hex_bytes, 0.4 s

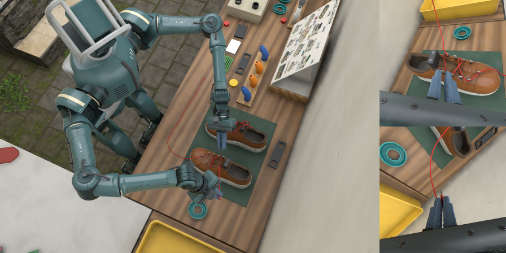R 77 1138 262, 53 84 -8, 67 -36 64, 5. L 109 1241 492, 3 65 -76, -84 42 33, 8. Base. Camera 1392, -2 90 43, 100 2 0

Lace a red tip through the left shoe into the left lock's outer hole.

A91A2695FA2583857CFF570D7276B27C0908744EB4800800800
